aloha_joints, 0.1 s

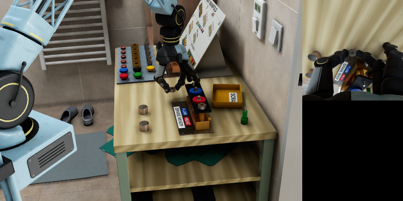R joints 4 43 1 98 -1 39 26, 752 -38 54, 0 0 -100, 88 -47 0, 20, tips 0 -23 175, 30 95 176, 0 20 178, -30 94 176. Torso joints 485. Camera -374 -780 724, 70 53 -47, 58 -82 -6
[0.072, 0.745, 0.022, 1.715, -0.018, 0.684, 0.445, 0.13, 0.000, -0.023, 0.175, 0.030, 0.095, 0.176, 0.000, 0.020, 0.178, -0.030, 0.094, 0.176, 0.485]

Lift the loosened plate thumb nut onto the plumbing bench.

[0.071, 0.780, 0.021, 1.717, -0.015, 0.643, 0.446, 0.04, 0.000, -0.013, 0.171, 0.030, 0.095, 0.176, 0.000, 0.004, 0.172, -0.030, 0.094, 0.176, 0.485]
